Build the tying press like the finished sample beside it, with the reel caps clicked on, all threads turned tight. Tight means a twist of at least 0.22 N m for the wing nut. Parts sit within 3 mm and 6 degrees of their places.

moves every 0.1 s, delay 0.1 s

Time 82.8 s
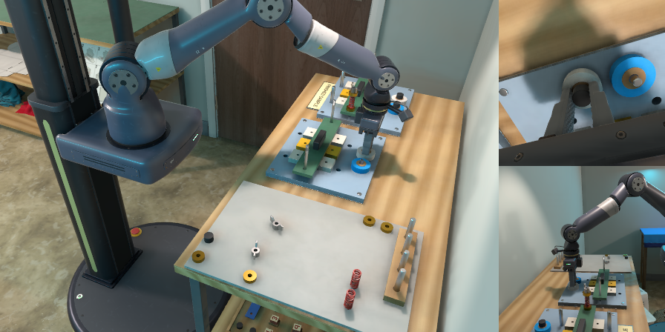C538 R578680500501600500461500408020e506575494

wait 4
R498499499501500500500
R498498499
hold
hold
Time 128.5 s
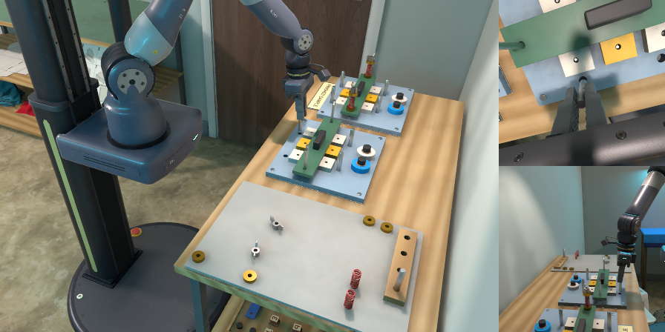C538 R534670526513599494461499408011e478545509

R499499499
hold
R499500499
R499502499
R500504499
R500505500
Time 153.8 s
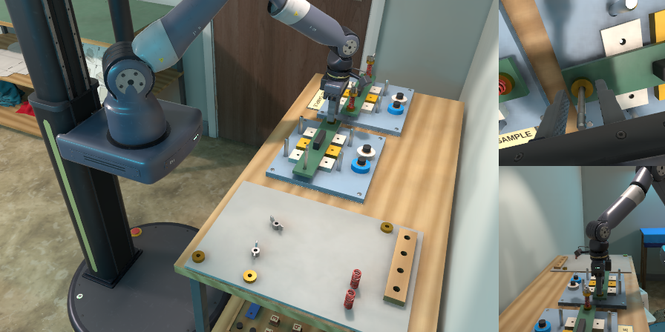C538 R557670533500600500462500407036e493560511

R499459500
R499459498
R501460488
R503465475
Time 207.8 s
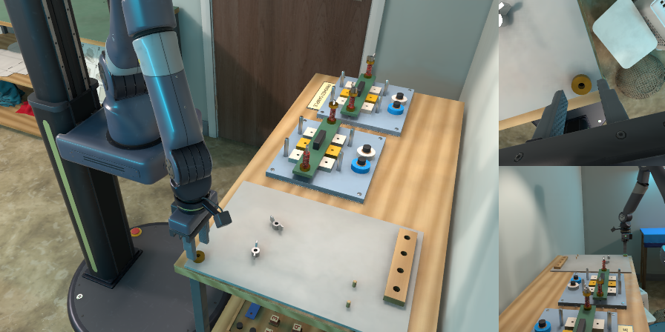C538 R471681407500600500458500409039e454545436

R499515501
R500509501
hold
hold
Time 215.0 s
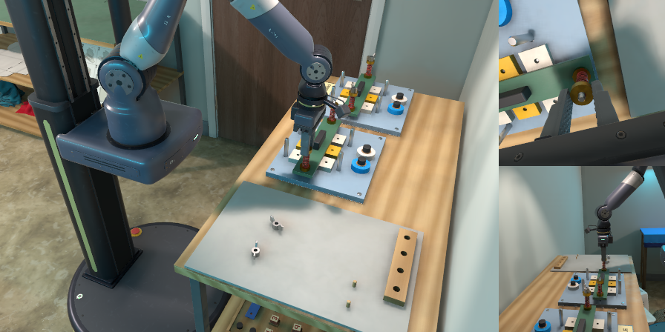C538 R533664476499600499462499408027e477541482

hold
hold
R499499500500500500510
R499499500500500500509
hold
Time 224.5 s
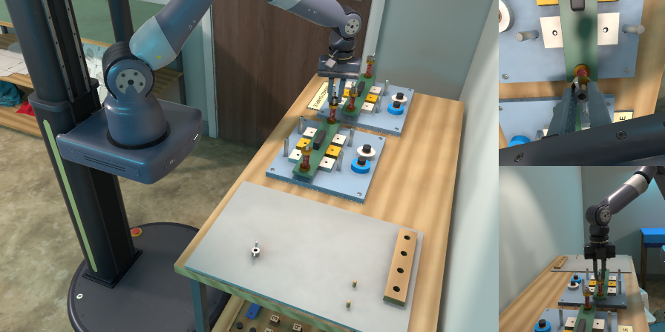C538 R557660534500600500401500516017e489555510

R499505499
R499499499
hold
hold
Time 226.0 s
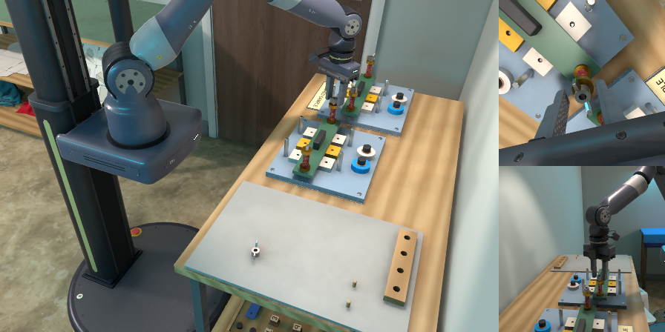C538 R557660534500600500437500578044e489556510

hold
R498499500
R495497504
R490496507500499500500
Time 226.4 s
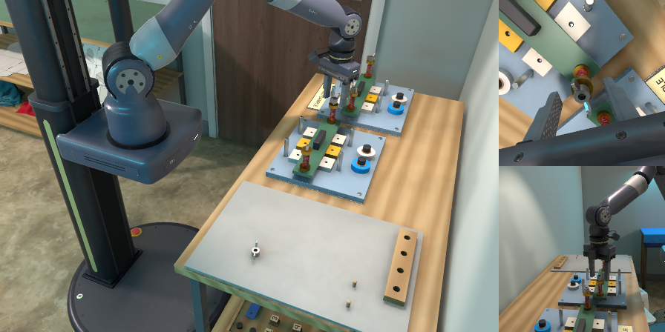C538 R557660534500600500437500578054e489555510

R481497500500493500500
R475498492500488500500
R475498500500486500500
R480499514500485500500
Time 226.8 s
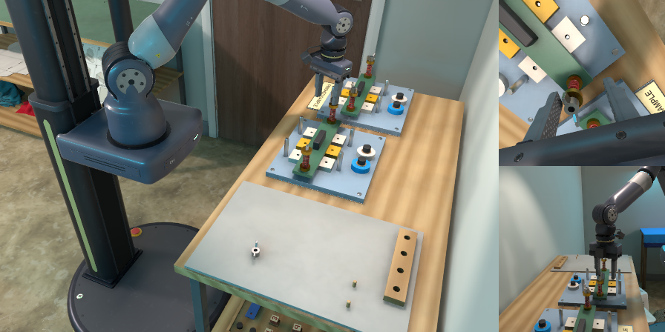C538 R549659533500600499428500569054e484550510

R491500522500485501500
R503500522500484500500
R515500515501485500500
R522499506501485500500
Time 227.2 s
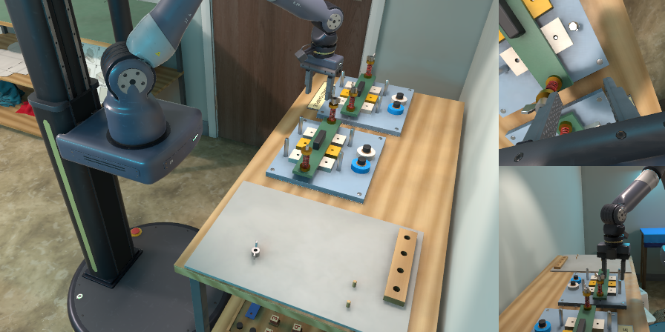C538 R547660542500600499414500551054e484552514

R521499490500485500500
R515499476500484500500
R504499469500485499500
R493500468500485499500
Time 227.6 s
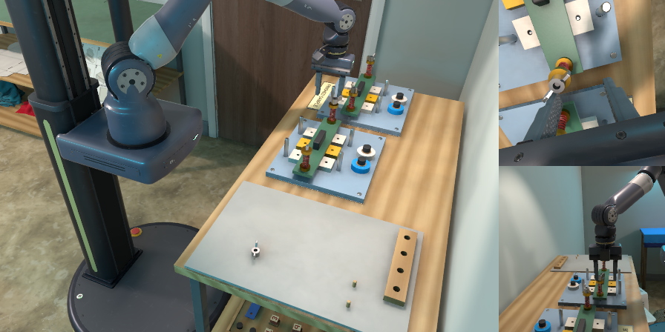C538 R554660537499600500405499530053e488554511

R480500474500485500500
R473499484500485500500
R475499502500485500500
R482500515500485500500
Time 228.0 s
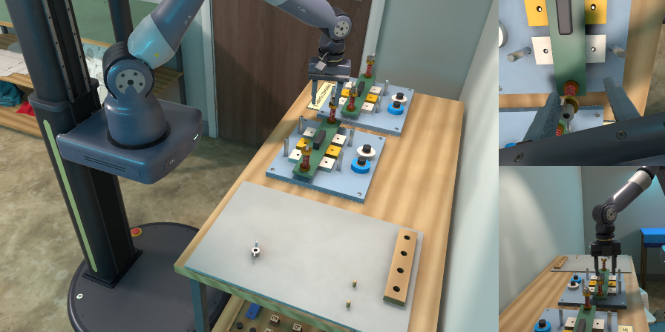C538 R547660528500600500400500508054e483548507

R493500522500485500500
R503499522500485501500
R516499515500485501500
R524500502500485500500
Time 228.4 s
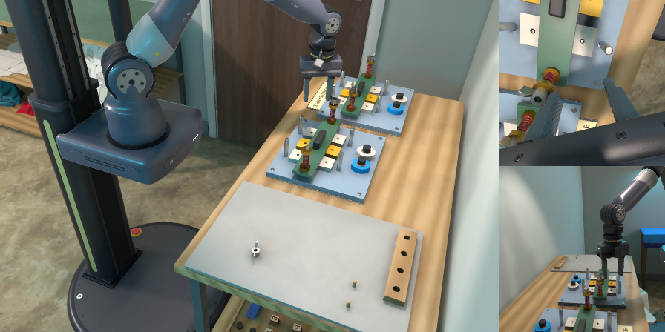C538 R545660537499600500401499485053e484551512

R524499487500485499500
R518499476500485499500
R508499469501485500500
R498499468500485500500
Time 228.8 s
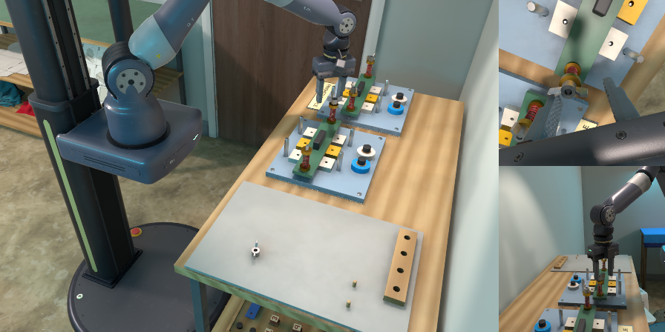C538 R554660531500600500407499463054e488553508

R485499477500485500500
R476500490500485500500
R476500504500485500500
R482499515499485500500
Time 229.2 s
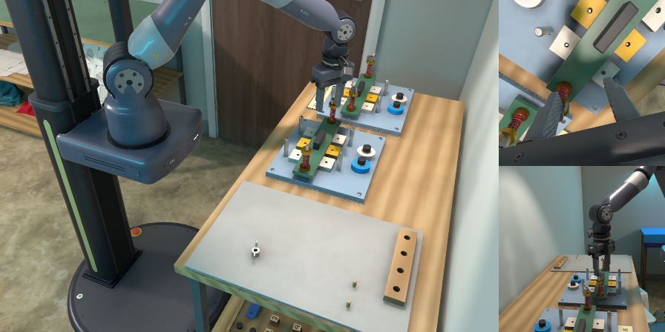C538 R549660524500600500418500443054e484548505

R493499522499486500500
R504500524500485500500
R518500514501484500500
R528499501501485500500
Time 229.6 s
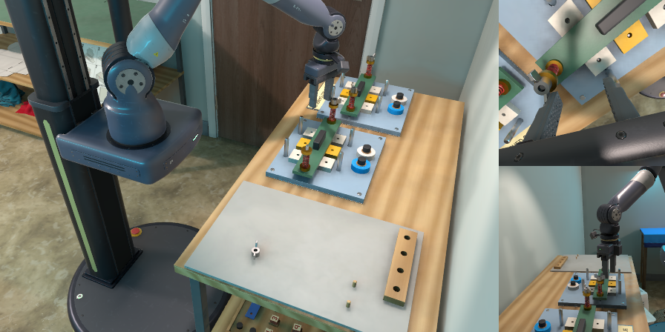C538 R548660532500600499433499426053e485551509

R529499488500485500500
R524499480500485500500
R512499472500485499500
R497500471500485500500
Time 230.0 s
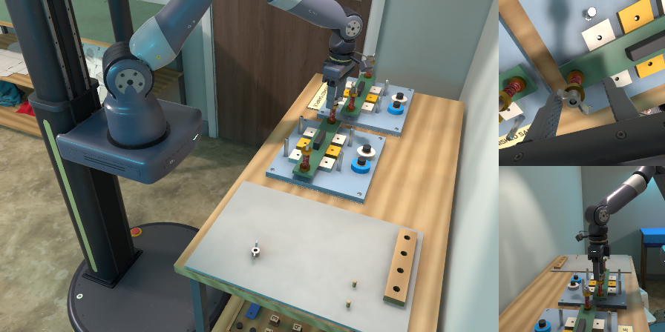C538 R559660527499600500451499413054e490555506

R484499480500485500500
R477500493500485500500
R476499506500485500500
R481499515500485500500
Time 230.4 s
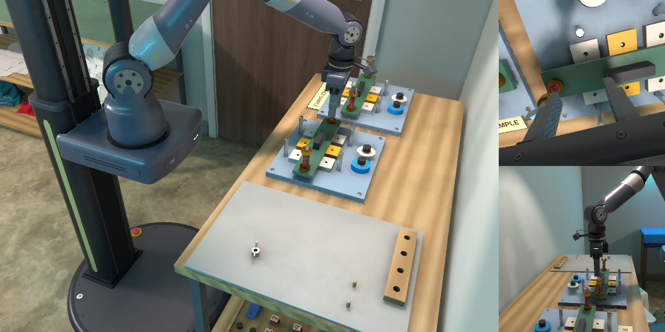C538 R553660521500600500472500404054e486550504

R496499522500485500500
R511500524500485500500
R523500517500485500500
R528499506500485500500
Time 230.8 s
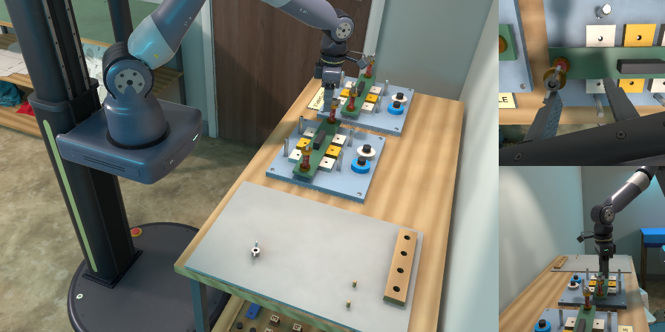C538 R553661530500600499494499400053e488554508

R529499493500485500500
R525498484501486499500
R513490487501492499500
R505482494
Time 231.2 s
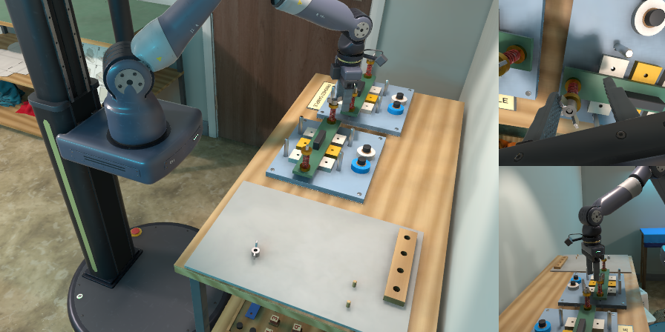C538 R564660527500600500516500401054e493559507

R500486499
hold
hold
R498499500
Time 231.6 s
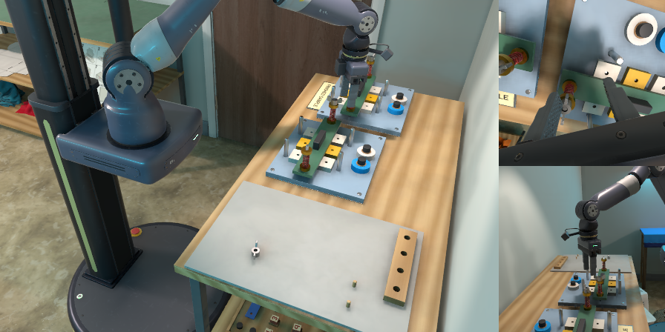C538 R565656527500600500516500401054e492557506

hold
R498496497500501500500
R496490494500502500500
R490487484500507500500
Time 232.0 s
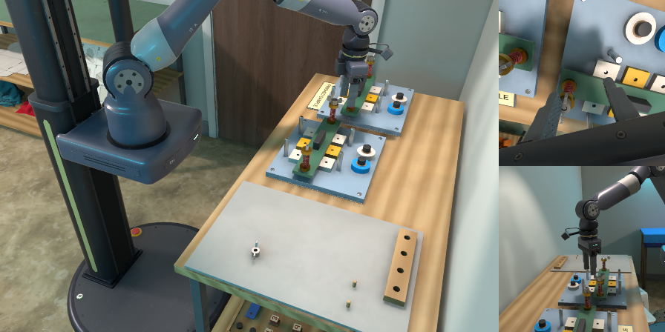C538 R564654526500600500515500401054e491556506

R481488470500514500500
R476491458500519500476
R473495454500520500500
R472500453500521500500
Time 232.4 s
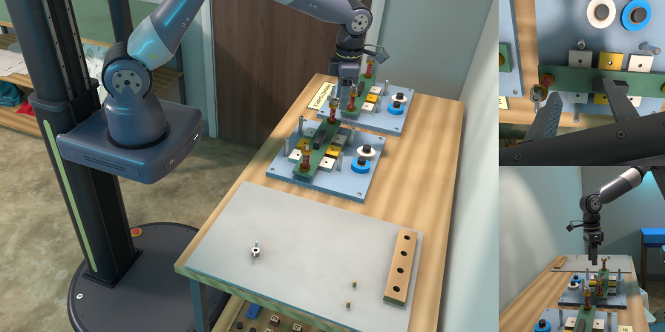C538 R556651510500600500490500401044e484547497

R472502453500522500500
R473503453500521500500
R473504453499521501500
R473505454499521501500
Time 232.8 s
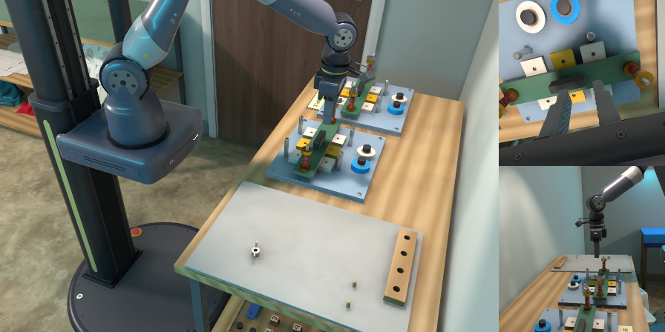C538 R545652490500600500459500409030e478541488

R472506453500522500500
R473505454500521500500
R473505454499521500500
R473506453499521500500
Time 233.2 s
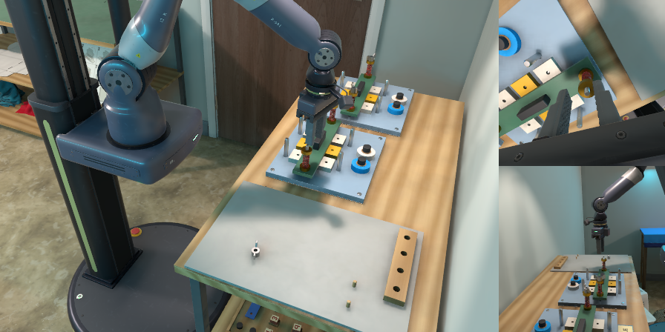C538 R534655469500600500432500427030e472538479

R473506453500521500500
R473506454500521500500
R473506454499521500500
R473506454499521500500
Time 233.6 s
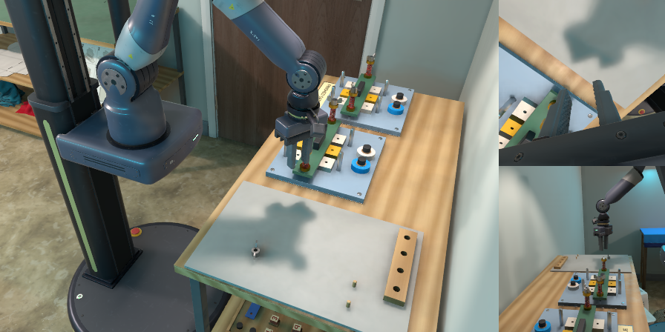C538 R523658449500600500412500452030e468537470

R473507454500521500500
R474509455500520500500
R474511454499521500500
R475513457499520500500
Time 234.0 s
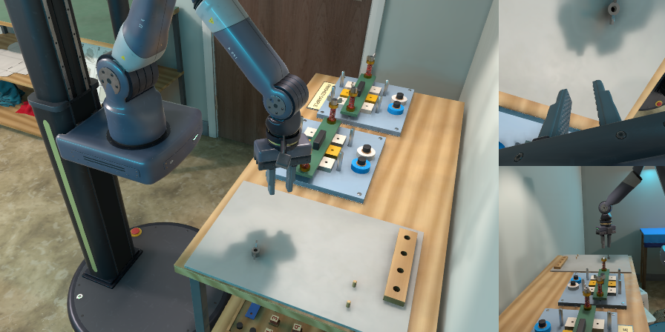C538 R512662429500600500402500482030e466539460

R477514462500517500500
R480517466500515500500
R483520471499513501500
R487521477499510501500
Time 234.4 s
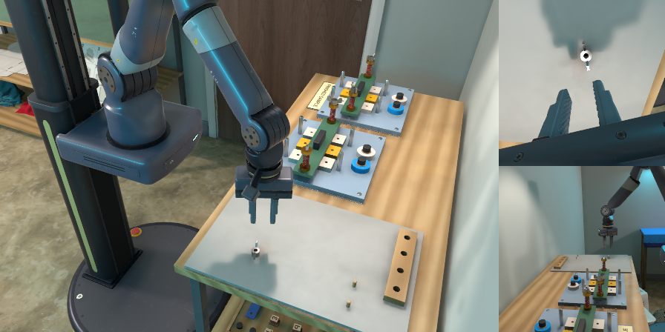C538 R504669414500600500400500505030e466543449

R492519487500506500500
R497513495
R499505499499501500500
hold
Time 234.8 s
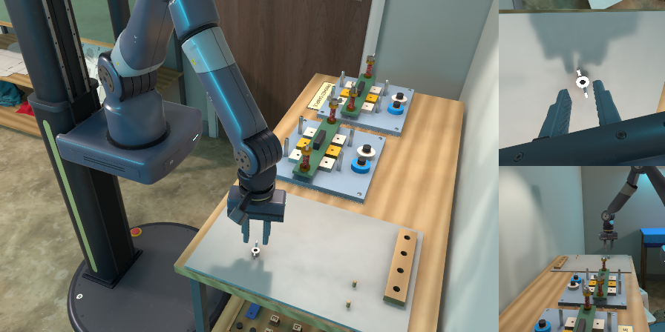C538 R502675410500600500401500511030e467547444

hold
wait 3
R500500501
hold
hold
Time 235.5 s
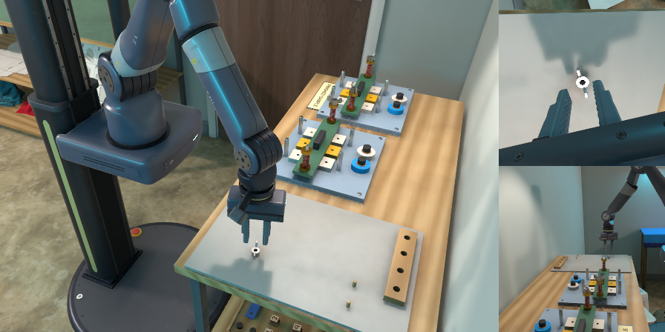C538 R502675410500600500401500511030e467547445

hold
R499506501
R499513502501500499500
R500518502
R499520501
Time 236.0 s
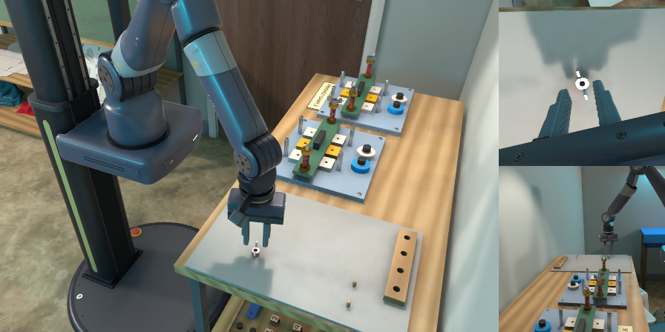C538 R502679411500600500401500511030e469550442

R500518501
R500512500
R499506500
hold
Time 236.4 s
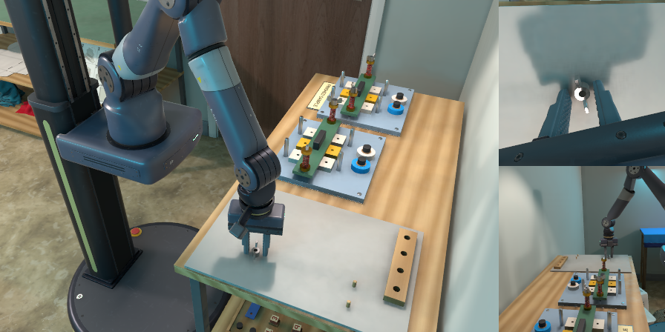C538 R502686411500600501401500511030e472553440

hold
R500499501499500500470
hold
R500499500500500500500
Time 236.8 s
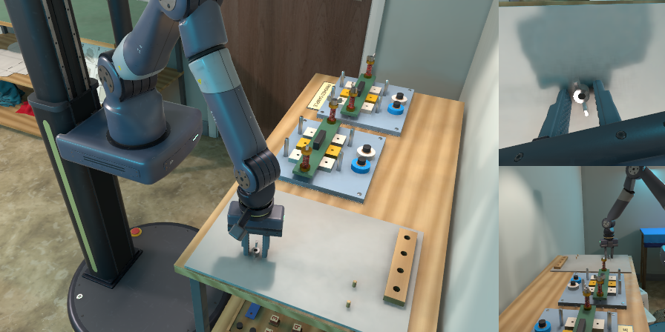C538 R502686411500600500401500511023e472553440

hold
hold
hold
R499492500
R500483502
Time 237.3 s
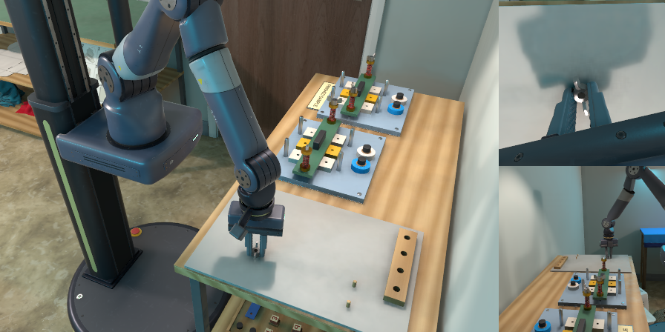C538 R502686411500600500401500511017e472553441

R505473513500498500500
R511467525500496500500
R516469535500495500500
R520473540501494500500
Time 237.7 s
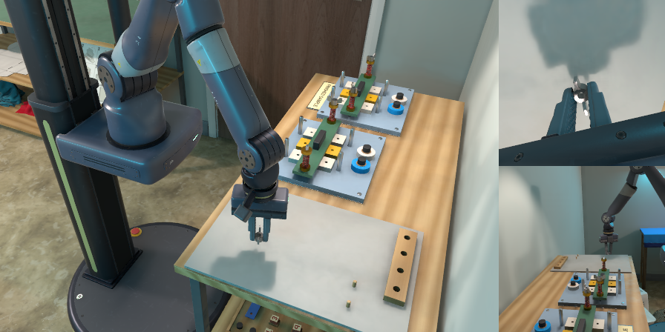C538 R505674418500600500400500507017e468544451

R521477543501493500500
R521479544500493500500
R522481545500493500500
R522481545501493500500
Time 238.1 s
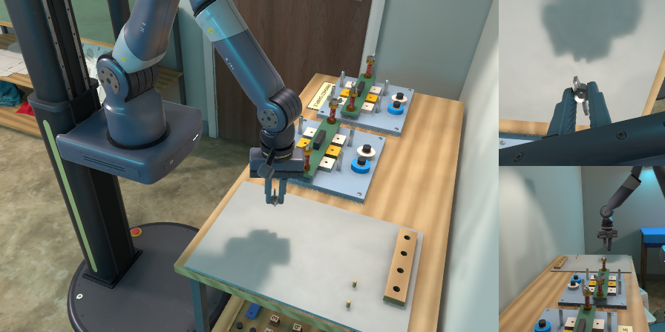C538 R514664437500600499400500497017e468538464

R522481544501494499500
R522482544501494499500
R522483544500493500500
R522485545500493500500
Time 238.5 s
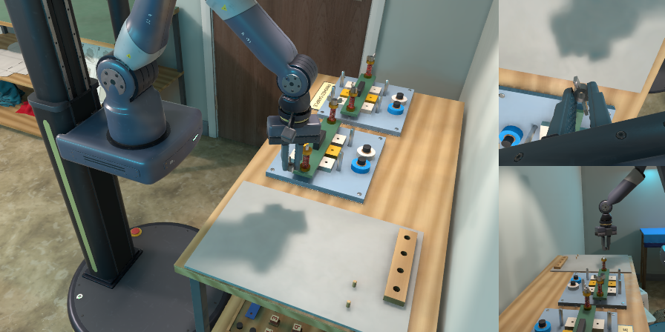C538 R523656456500600500401500487017e468536475

R521490542501494500500
R518495537501494500500
R513503525
R507509514500498500500
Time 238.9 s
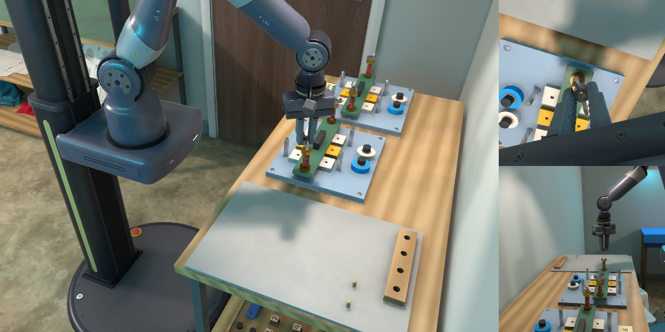C538 R532653474500600500402500478017e471537482

R502507506
hold
R499499499501500499500
R499500499
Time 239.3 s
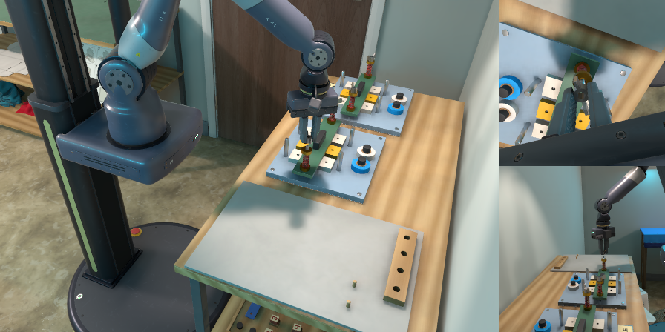C538 R533656476500600500403500477017e472538482

hold
hold
R499501500
R499504501499500500500
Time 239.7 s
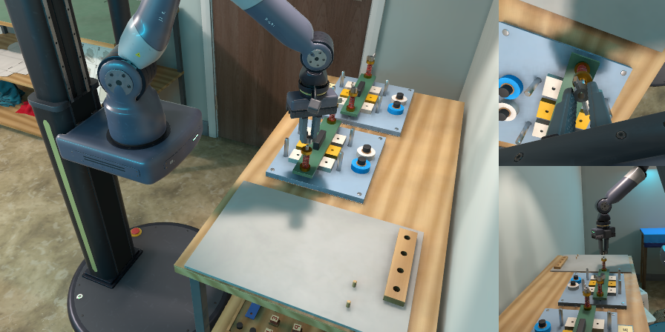C538 R533656476500600500403500477017e472538482

R499505501
R499505500
R499505499
R499505499
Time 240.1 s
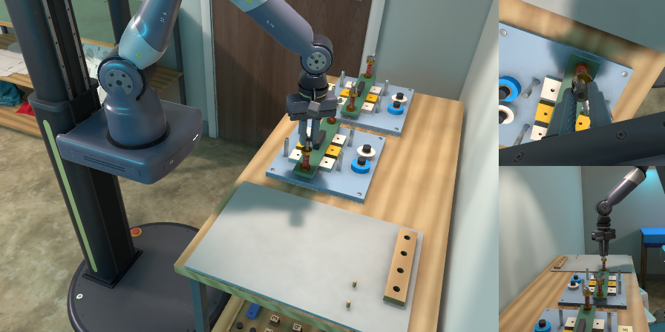C538 R533659476500600500403500477017e474539482

R499505500
R499505500
R499505500
R499505499
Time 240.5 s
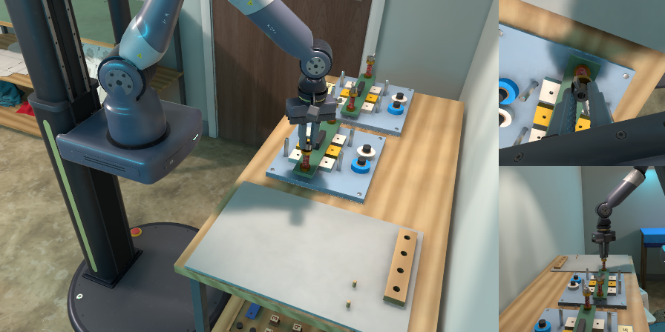C538 R533660477500600500403500477017e475539482

R499499500
R499499499
hold
hold
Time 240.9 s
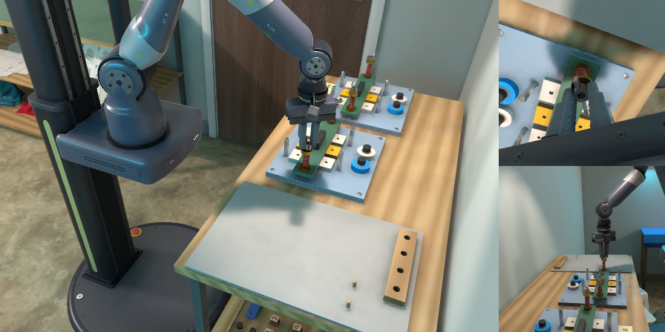C538 R533660477500600500403500477017e475539482

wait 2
R499499499500524500500
R500500499500547500500
R500500499500556500500
R500500499500556500500
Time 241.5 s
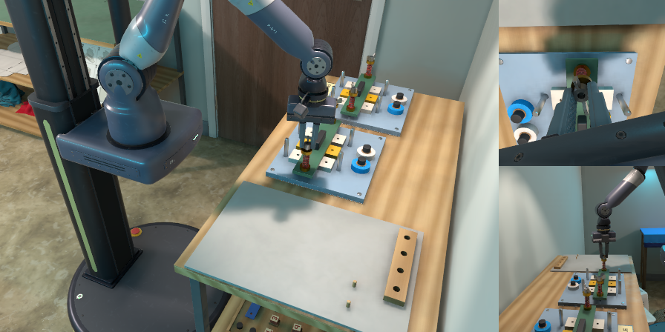C538 R533660477500600499405500531017e475540482

R499500499500556500500
R499500499500552500537
R499500499500533500500
hold
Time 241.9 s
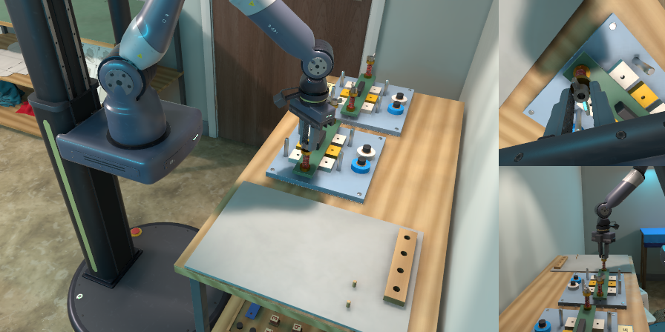C538 R533661476499600499447500585031e475540482

R499499500
hold
hold
R499499501
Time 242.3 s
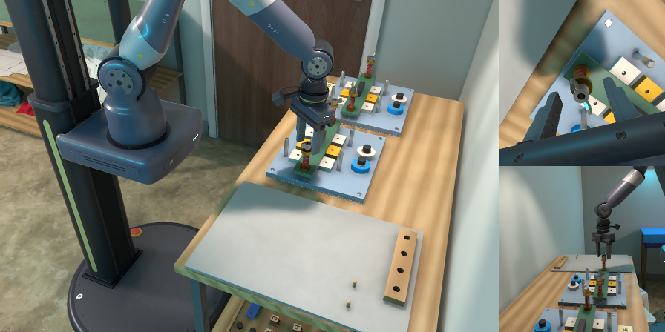C538 R533661476499600499448500586054e475540482

R496497505
R491495508501499499500
R481496502501495499500
R473498496500489500500
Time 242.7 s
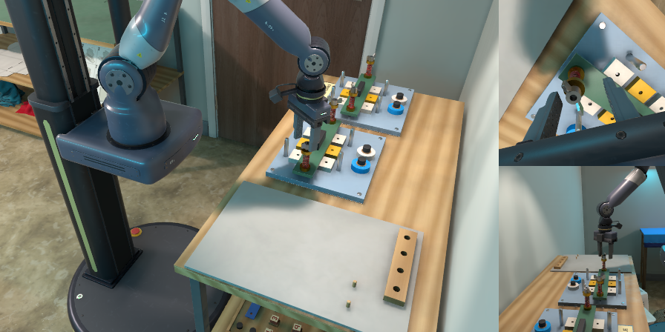C538 R529659478500600500445500584054e472538483

R475499505500487500500
R483500518500487500500
R496500523500486500500
R508500522500485500500
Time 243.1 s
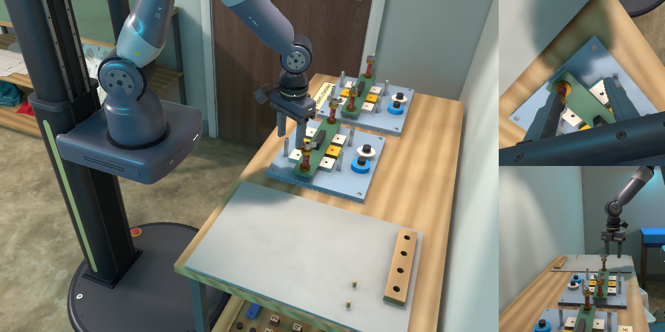C538 R522659483500600500430501571054e468535485

R520499513500486500500
R524499502500486500500
R519500486501486500500
R509500473501486500500
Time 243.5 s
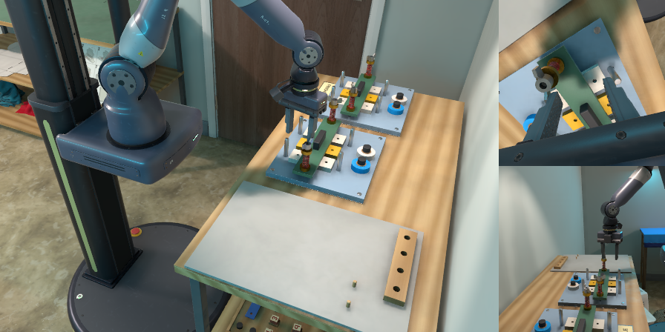C538 R530659485500600500416500555053e473538486

R496500468500487500500
R485500471499487500500
R475500481500486500500
R471499494500486500500
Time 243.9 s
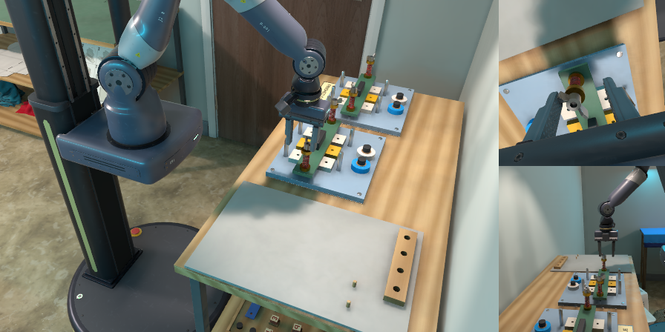C538 R526660473500600500407500536054e470537481

R477499510500487500500
R487500521500487500500
R500500524500486500500
R511500521500486500500
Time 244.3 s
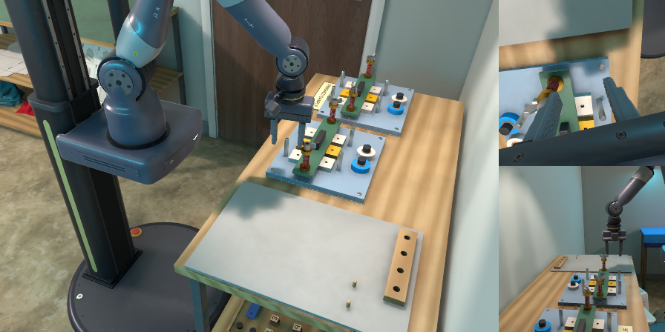C538 R520660480500600500401500517054e467535484

R521500508500486500500
R525500493500486500500
R520499479500486500500
R510499471500486500500
